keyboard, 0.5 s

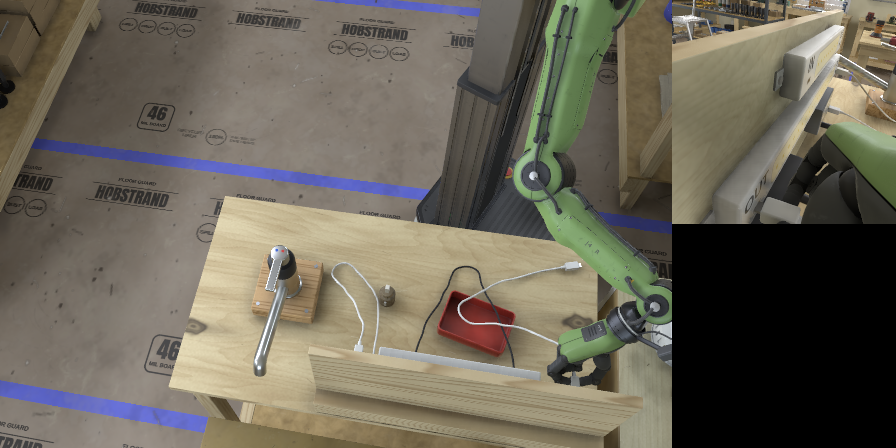R 375 1252 351, -5 90 -43, -100 -2 8, 5, tips 17 33 107, 18 59 108, 7 45 63, -10 43 55. Base. Camera 1393, -3 88 48, 100 4 0

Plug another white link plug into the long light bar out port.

> d1 s3 e1 l1 x5 thumb 0 4 -2 index 0 -4 -2
